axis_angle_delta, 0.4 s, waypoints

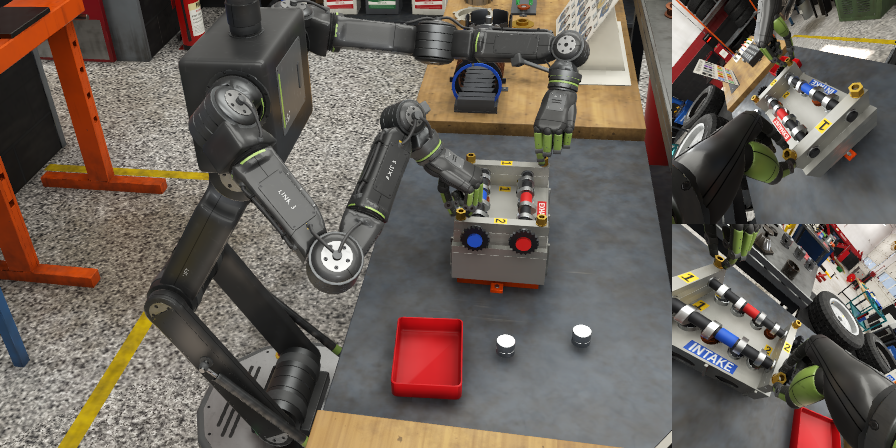R 449 -108 169, 0 0 -100, 100 -2 0, 4, tips 15 32 124, 16 60 125, 7 43 74, -9 40 66, -22 39 59. L 599 108 171, 0 0 -100, 22 98 0, 6, tips 15 -32 124, 15 -62 125, 7 -43 74, -10 -40 66, -21 -39 59. Base. Camera 560 -1371 1026, -23 79 -57, 97 22 -7

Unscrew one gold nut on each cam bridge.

right position: 0.0 0.0 0.0; rotation: -0.01 0.02 1.00 29.0; gripper: 0.0; thumb: 0.3 2.5 -1.0; index: 0.5 -2.6 -1.2; middle: 0.0 0.0 -0.4; ring: 0.0 0.0 -0.4; little: 0.1 0.1 -0.4
left position: -0.1 0.2 0.0; rotation: 0.01 0.00 1.00 29.3; gripper: 0.0; thumb: 0.5 -3.7 -1.8; index: 0.8 3.5 -1.9; middle: 0.0 0.0 -0.5; ring: 0.0 0.0 -0.5; little: 0.1 0.0 -0.3
base: 0.0 0.0 0.0
